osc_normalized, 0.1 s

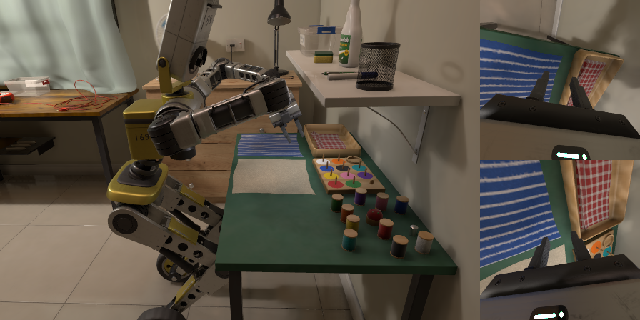R 448 101 792, 43 -2 -90, 90 -5 43, 41. L 459 291 791, 43 -3 -90, 90 -5 43, 41. Base. Camera 246 -1012 1212, -1 91 -42, 100 0 -3

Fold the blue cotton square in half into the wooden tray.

[-0.088, 0.009, -0.026, -0.004, 0.098, -0.001, 0.12, -0.088, 0.008, -0.023, 0.014, 0.102, -0.008, 0.12, 0.000, 0.000, 0.000]
